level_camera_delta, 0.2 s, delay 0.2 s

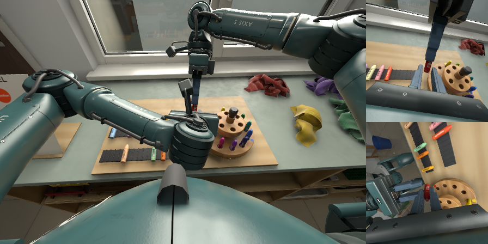R 37 273 332, -7 87 -50, 9 50 86, 14. L 32 293 294, 10 51 85, 99 0 -11, 21. Base. Head -3 49. Camera 466, 0 75 66, 100 0 0

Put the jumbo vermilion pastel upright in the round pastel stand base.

R520516485518490501495 L451513503469495501500 B500500500
